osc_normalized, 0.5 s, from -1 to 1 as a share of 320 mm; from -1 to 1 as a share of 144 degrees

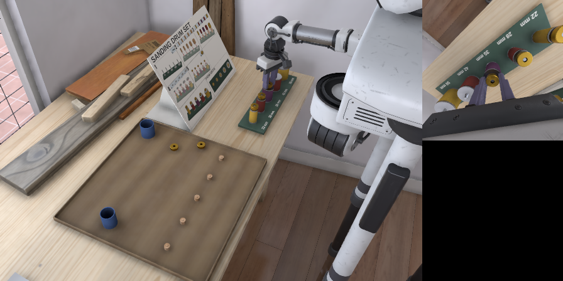R 544 -435 91, 1 1 -100, 39 92 1, 27. Base. Camera 196 713 952, 32 -63 -70, -89 -46 1

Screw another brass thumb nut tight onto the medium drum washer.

[0.000, 0.000, 0.000, 0.000, 0.000, -0.436, 0.68, 0.000, 0.000, 0.000]
